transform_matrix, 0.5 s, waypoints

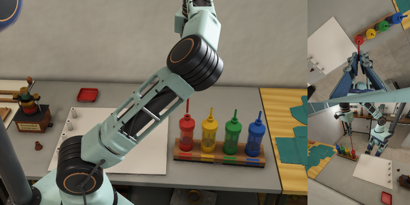R 537 51 418, -1 1 -100, 30 -95 -1, 7. Base. Camera -258 -501 1058, 57 52 -64, 65 -76 -3
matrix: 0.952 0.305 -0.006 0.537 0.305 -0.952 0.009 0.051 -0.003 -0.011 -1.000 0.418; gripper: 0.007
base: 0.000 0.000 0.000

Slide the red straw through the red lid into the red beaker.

matrix: 0.953 0.302 -0.006 0.537 0.302 -0.953 -0.001 0.051 -0.005 -0.001 -1.000 0.288
